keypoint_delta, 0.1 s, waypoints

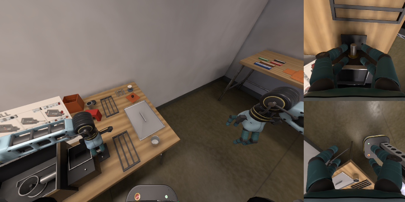R 389 451 221, 0 100 0, -12 0 -99, 74, tips 19 -45 131, 19 45 131, -19 45 131, -19 -45 131. L -278 564 195, -9 99 -5, 54 0 -84, 29, tips 18 23 131, 19 -23 131, -19 -23 131, -19 23 131. Base. Head 0 47. Camera 670, 0 73 68, 100 0 0

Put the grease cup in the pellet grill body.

R500500500500500496502501505t500500500i500500500m500500500r500499500 L529475509507500494493501495i500500500m500500500r500500500 B500499500
